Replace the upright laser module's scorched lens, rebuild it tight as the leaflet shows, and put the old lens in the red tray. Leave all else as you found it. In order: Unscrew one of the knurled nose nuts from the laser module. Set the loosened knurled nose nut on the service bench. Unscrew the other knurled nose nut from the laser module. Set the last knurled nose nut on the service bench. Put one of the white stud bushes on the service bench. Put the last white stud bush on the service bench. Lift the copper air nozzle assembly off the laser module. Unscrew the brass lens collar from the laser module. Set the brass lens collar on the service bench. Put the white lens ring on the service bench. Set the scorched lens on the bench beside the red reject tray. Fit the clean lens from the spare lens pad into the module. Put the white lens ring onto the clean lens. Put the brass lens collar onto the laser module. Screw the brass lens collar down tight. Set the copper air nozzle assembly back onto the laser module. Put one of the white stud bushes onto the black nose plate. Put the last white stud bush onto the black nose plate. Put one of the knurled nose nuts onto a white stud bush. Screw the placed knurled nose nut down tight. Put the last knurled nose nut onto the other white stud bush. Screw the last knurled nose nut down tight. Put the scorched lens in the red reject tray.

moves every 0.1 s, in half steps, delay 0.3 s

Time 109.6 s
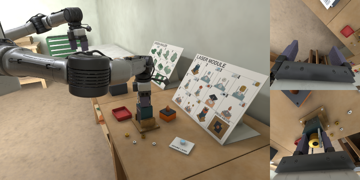C523 R508591429500600500496500400041e472530357 L421540502500600500578500437094e353504546

R500500500500582500500
R500500500500546500485
R500500500500520500500
R500500500500500500500
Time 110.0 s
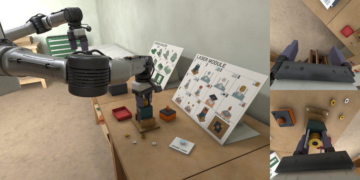C523 R508591429500600500421500439041e472530357 L421540502500600500578500437094e353504546

R500500500500452500500
R500500500500406500500
R500500500500382500500
R500500500500378500500
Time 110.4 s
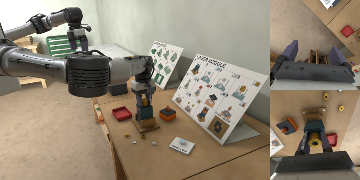C523 R508591429500600500410500456034e472530357 L421540501500600500578500437094e353504546

R500500500500378500500e502496502
R500500500500386500500
R500500500500418500500
R500500500500454500510
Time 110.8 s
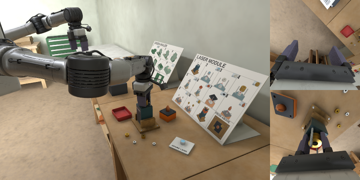C523 R508591429500600500466500406034e472530357 L421540502500600500578500437094e353504546

R500500500500480500507
R500500500500500500500
R500500500500546500500
R500500500500594500500
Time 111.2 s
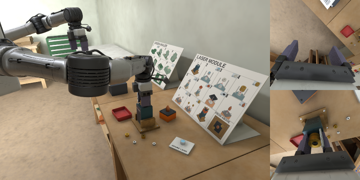C523 R508591429500600500526500403034e472530357 L421540502500600500578500437094e353504546

R500500500500618500500
R500500500500622500500
R500500500500620500500
R500500500500614500500e502494500
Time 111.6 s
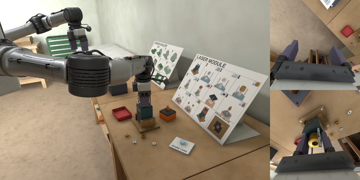C523 R508591429500600500495500400041e472530357 L421540502500600500578500437094e353504546

R500500500500582500500
R500498502500546500485
R500500500500520500500
R500500500500508500500
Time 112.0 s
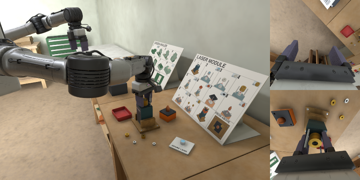C523 R507591429500600500421500439041e472530357 L421540502500600500578500437094e353504546

hold
hold
hold
hold
